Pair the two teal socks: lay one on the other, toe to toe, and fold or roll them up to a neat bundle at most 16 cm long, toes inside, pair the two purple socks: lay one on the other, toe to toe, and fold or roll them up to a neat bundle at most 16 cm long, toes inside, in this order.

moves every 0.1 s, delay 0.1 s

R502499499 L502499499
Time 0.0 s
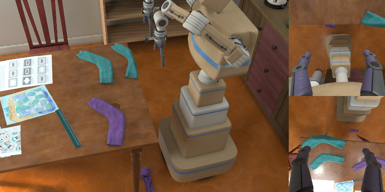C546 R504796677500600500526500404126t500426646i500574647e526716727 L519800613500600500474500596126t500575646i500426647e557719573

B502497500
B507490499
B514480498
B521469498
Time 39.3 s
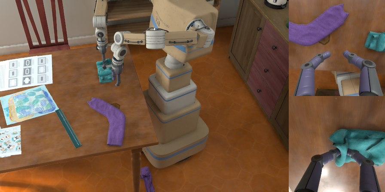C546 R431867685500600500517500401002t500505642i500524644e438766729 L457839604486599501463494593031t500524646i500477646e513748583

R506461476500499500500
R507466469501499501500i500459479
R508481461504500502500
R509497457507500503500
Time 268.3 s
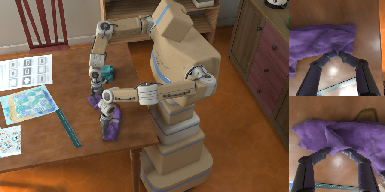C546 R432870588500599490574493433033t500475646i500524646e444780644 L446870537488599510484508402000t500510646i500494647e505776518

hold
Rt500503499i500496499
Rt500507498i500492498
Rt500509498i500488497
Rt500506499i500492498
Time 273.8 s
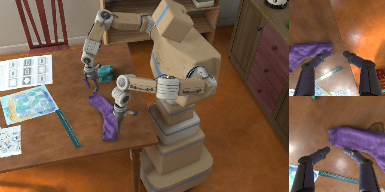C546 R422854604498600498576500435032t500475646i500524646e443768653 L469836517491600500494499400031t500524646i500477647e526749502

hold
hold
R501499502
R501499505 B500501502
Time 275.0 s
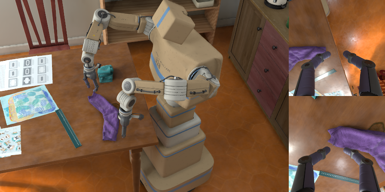C546 R421854605498600498576500435032t500475646i500524646e438767655 L475836507492600499500499400031t500524646i500477647e534749496

R500498531500504500500 B503511522
R500498532500504500500 B503511523
R500499534500505500500 B504511524
R500499533501505500500 B504511524
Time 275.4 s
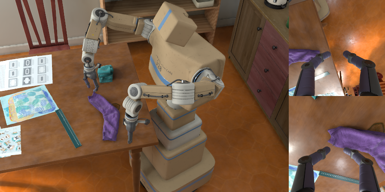C546 R422854605498600497576500435032t500475646i500524646e435767656 L483836498492600499506499400031t500524646i500477647e543749491

R500499534501505500500 B504512525
R500498533500505500500 B504512524
R500498533500505500500 B504511524
R500498532500504500500 B503511523
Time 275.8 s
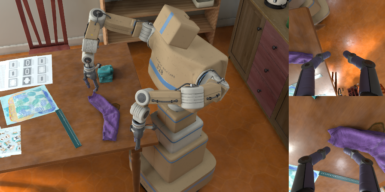C546 R421854605498600497576500435032t500475646i500524646e433768657 L492836489492600498513499401031t500524646i500477647e552749485

R500499530501504500500 B503510522
R500499529501504500500 B503510521
R499499525500504500500 B503509519
R500498523500503500500 B503508517
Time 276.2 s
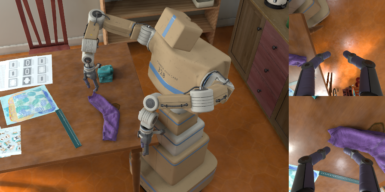C546 R421854605498600498576500435032t500475646i500524646e432770656 L500836481492600498519499402031t500524646i500477647e560749482

R501498521500503500500 B503507515
R500499518501503500500 B502506513
R500499513 B501505510
R501498510500501500500 B501504508
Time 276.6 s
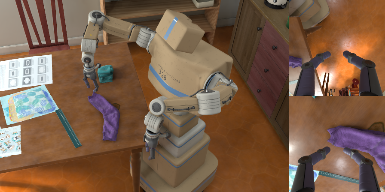C546 R421854604498600498576500435032t500475646i500524646e432772656 L506836477492600497523499403031t500524646i500477647e565749479

R501498507 B501502506
hold
hold
hold
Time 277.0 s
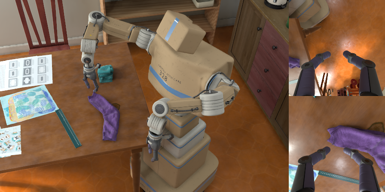C546 R421854604498600498577500436032t500475646i500524646e432772656 L508836475492600497525499403031t500524646i500477647e567749479

R502498500
Re500496496
hold
hold
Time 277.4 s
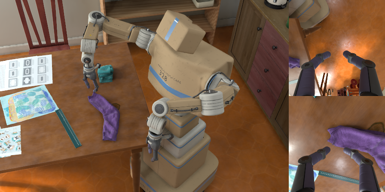C546 R421854604498600498577500436032t500475646i500524646e432771656 L508836475492600497525499403031t500524646i500477647e567749479

hold
R504505499501502500500t500495500i500505500
R508513499501504499500
R512524498502506498500e495507489
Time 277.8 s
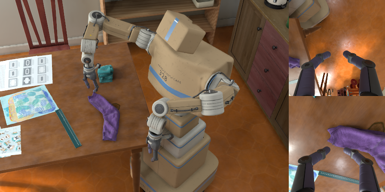C546 R422856604499600499575500434037t500473646i500526646e432772655 L508836475492600497525499403031t500524646i500477647e567749479

R513531498502508498500e495509484
R510531498502506499500
R506527499
R503519500
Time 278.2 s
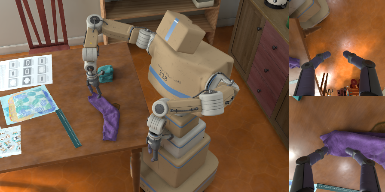C546 R426868603501600502569501428042t500471646i500529647e430776650 L508836475492600497525499403031t500524646i500477647e567749479

R502512500
R501505500
hold
R501501501500500500500
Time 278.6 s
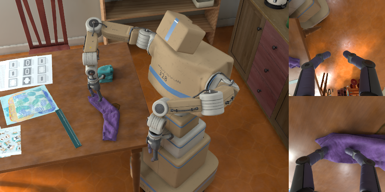C546 R426873603501600501569500428041t500470646i500528646e429778649 L508836475492600497525499403031t500524646i500477647e567749479

hold
Rt500505500i500497501
R502500500
R503500499t500505500
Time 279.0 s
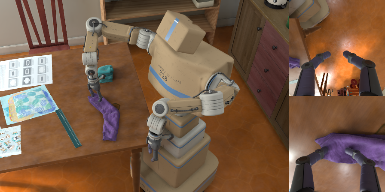C546 R426873603501600501569500428038t500473646i500527646e429778650 L508836475492600497525499403031t500524646i500477647e566749479

R503501498t500505500i500497501
R503500498t500505500i500497501
R503500498t500505500i500497501
R504500498t500505500i500497501
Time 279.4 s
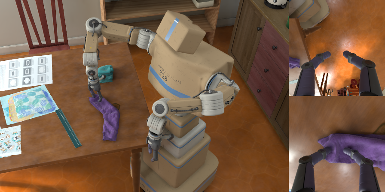C546 R427873602501600501569500428027t500479646i500522646e429778648 L508836475492600497525499403031t500524646i500477647e566749479

R504500498t500505500i500497501
R504501498t500505500i500497501
R503500498t500505500i500497501
R503500498t500505500i500498501
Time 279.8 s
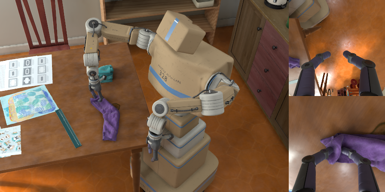C546 R428873601501600501569500428016t500484646i500517645e429778647 L508836475492600497525499403031t500524646i500477647e566749479

R504501498t500505500i500498501
R504500498t500505500i500498501
R504500498t500505500i500498501
R504501498t500505500i500498501
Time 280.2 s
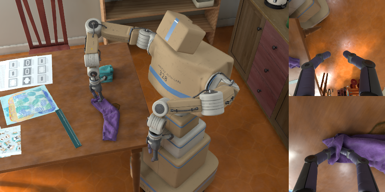C546 R429873600501600501569500428006t500489646i500512645e429778646 L508836475492600497525499403031t500524646i500477647e566749479

Ri500498501
Rt500501499i500497501
R502501500i500497501
Ri500496501
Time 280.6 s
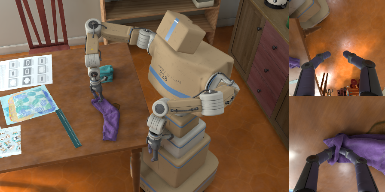C546 R430873599501600501569500428004t500489647i500510646e429778646 L508836475492600497525499403031t500524646i500477647e566749479

Rt500507497i500494497
Rt500520490i500477487
Rt500531482i500463474
Rt500533479i500459470
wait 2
